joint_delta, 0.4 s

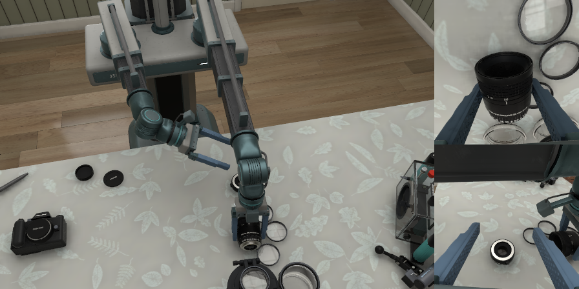R joints -7 36 77 63 -68 102, 627 96 163, 28 86 -43, 95 -31 -1, 80. L joints -4 136 185 1 -76 -5, 828 117 33, 24 -3 -97, 14 99 0, 69. Torso joints 516. Camera 1284 -87 1038, -62 15 -77, 22 98 1

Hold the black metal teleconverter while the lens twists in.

R500500500498500501500 L500500500500498500490 T506
